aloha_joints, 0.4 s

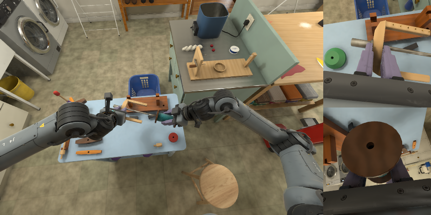R joints 31 47 -39 120 -63 -15 68, 434 -84 970, 24 66 -71, -91 41 7, 43. L joints 77 44 -85 123 -67 -43 -51, 509 119 1011, 61 -18 -77, -42 -90 -12, 19. Torso joints 693. Base. Camera 220 -14 1565, 42 -10 -90, -22 -97 0
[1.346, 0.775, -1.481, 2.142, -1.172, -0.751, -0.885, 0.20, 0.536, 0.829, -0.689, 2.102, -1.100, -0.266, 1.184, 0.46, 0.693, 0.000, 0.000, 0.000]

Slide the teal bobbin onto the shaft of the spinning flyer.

[1.345, 0.776, -1.480, 2.143, -1.170, -0.751, -0.886, 0.00, 0.557, 0.799, -0.702, 2.086, -1.111, -0.282, 1.193, 0.35, 0.693, 0.000, 0.000, 0.000]
